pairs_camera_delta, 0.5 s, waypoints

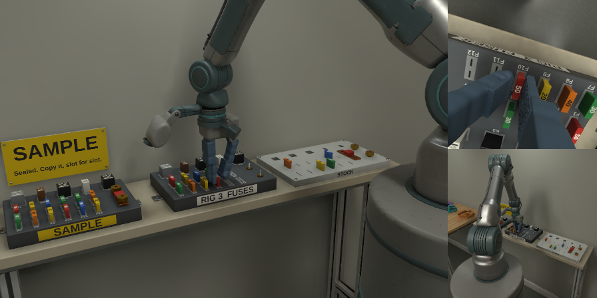R -23 67 1159, 2 94 34, -90 17 -40, 13. Base. Camera 489, -2 -94 -34

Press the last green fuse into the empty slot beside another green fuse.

position x=+49 y=-38 z=+10 rotation rx=+0.1 ry=+0.0 rz=+0.1 | base forward=+0 left=+0 turn_left=+0.0
